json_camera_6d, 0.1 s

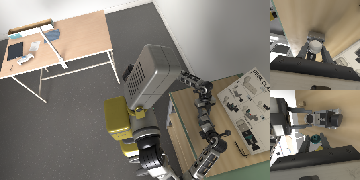R 405 208 987, 3 -25 97, 47 86 21, 34. L 446 152 1052, 20 80 56, 97 -26 2, 44. Base. Camera 1106, -11 -50 -86
{"right": {"position": [0.405, 0.208, 0.987], "rotation": [0.884, -0.446, -0.142, 0.467, 0.858, 0.213], "gripper": 0.034}, "left": {"position": [0.446, 0.152, 1.052], "rotation": [-0.163, -0.537, 0.827, 0.966, -0.259, 0.023], "gripper": 0.044}, "base": [0.000, 0.000, 0.000]}

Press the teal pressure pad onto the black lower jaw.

{"right": {"position": [0.412, 0.204, 0.978], "rotation": [0.989, -0.010, -0.145, 0.037, 0.983, 0.182], "gripper": 0.000}, "left": {"position": [0.446, 0.152, 1.052], "rotation": [-0.164, -0.536, 0.828, 0.966, -0.258, 0.025], "gripper": 0.033}, "base": [0.000, 0.000, 0.001]}
